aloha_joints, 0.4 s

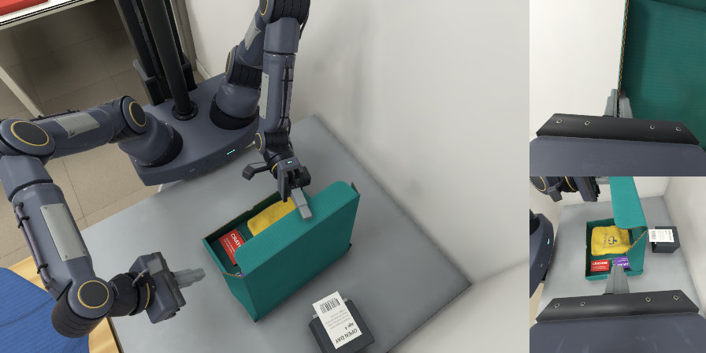R joints 24 39 28 61 8 85 -93, 563 -204 303, -2 71 -71, 100 3 0, 0. L joints -29 34 -12 123 6 -65 -106, 575 53 321, 97 -23 6, 7 0 -100, 2. Torso joints 475. Base. Camera 781 -181 985, -43 27 -86, 52 85 0
[-0.508, 0.595, -0.210, 2.139, 0.105, -1.130, -1.852, 0.02, 0.420, 0.680, 0.487, 1.062, 0.137, 1.491, -1.631, 0.00, 0.475, 0.000, 0.000, 0.000]

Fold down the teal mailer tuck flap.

[-0.473, 0.716, -0.227, 2.125, 0.022, -1.384, -1.824, 0.00, 0.420, 0.681, 0.487, 1.062, 0.137, 1.491, -1.631, 0.03, 0.475, 0.000, 0.000, 0.000]
